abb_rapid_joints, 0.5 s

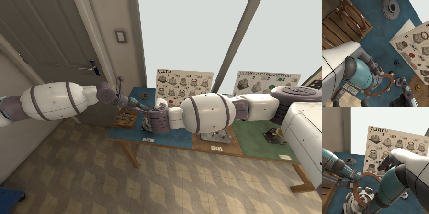R joints 99 27 -102 126 18 -91 129, 611 91 156, 31 32 -90, 93 -31 21, 81, tips 21 -11 152, 21 126 154, 8 54 93. L joints 90 67 -86 118 83 -47 122, 629 153 152, 1 -91 -41, -44 -37 82, 0, tips 25 -50 153, 30 -68 155, 6 -65 154. Torso joints 497. Base. Head 6 46. Camera 184 9 646, 69 8 -72, 11 -99 0
T_ROB_R: MoveAbsJ [99.2,26.9,-101.8,126.3,18.2,-91.2,128.8], vmax, fine, tool0;
T_ROB_R: g_MoveTo 80.6;
T_ROB_R: Set_thumb [21.2,-10.8,152.5];
T_ROB_R: Set_index [21.1,126.0,153.9];
T_ROB_R: Set_middle [8.5,54.4,92.8];
T_ROB_L: MoveAbsJ [89.9,66.6,-85.7,117.8,83.3,-46.7,121.9], vmax, fine, tool0;
T_ROB_L: g_MoveTo 0.0;
T_ROB_L: Set_thumb [24.9,-50.0,152.8];
T_ROB_L: Set_index [30.0,-68.3,155.3];
T_ROB_L: Set_middle [6.4,-64.7,153.9];
Set_torso [497.5];
Set_base [0.0,0.0,0.0];
Set_head [6.3,45.8];

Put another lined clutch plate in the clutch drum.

T_ROB_R: MoveAbsJ [95.6,25.4,-105.9,123.8,5.5,-91.1,134.3], vmax, fine, tool0;
T_ROB_R: g_MoveTo 81.1;
T_ROB_R: Set_thumb [21.1,-10.9,152.4];
T_ROB_R: Set_index [21.1,126.2,153.9];
T_ROB_R: Set_middle [8.5,54.6,92.7];
T_ROB_L: g_MoveTo 0.3;
T_ROB_L: Set_thumb [27.1,-79.7,138.9];
T_ROB_L: Set_index [28.7,-46.1,145.7];
T_ROB_L: Set_middle [6.4,-55.7,149.0];
Set_base [-0.1,-0.2,0.0];
Set_head [6.2,45.8];
